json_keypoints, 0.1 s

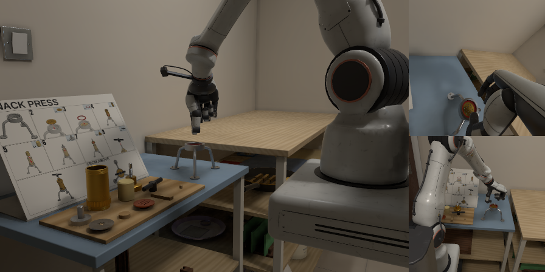R 599 -308 133, 0 0 -100, 51 -86 0, 30, tips 23 31 156, 23 102 157, 9 62 101, -14 59 88, -31 57 79. Base. Camera 14 710 324, 47 -87 -17, -88 -47 0
{"arm": {"points": [598.2, -307.6, 252.7, 585.8, -286.5, 132.6, 611.2, -329.0, 132.7], "thumb": [22.9, 30.9, 155.7], "index": [23.0, 101.9, 157.3], "middle": [9.0, 61.7, 101.0], "ring": [-13.9, 59.1, 87.8], "little": [-31.0, 57.0, 79.1]}, "base": [0.0, 0.0, 0.000]}

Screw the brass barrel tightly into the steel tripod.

{"arm": {"points": [598.6, -307.9, 259.5, 585.9, -286.7, 139.5, 611.2, -328.9, 139.5], "thumb": [22.9, 31.3, 154.8], "index": [22.9, 102.2, 157.6], "middle": [9.0, 61.7, 104.1], "ring": [-14.4, 59.4, 91.2], "little": [-31.0, 58.0, 81.7]}, "base": [0.1, -0.1, 0.000]}
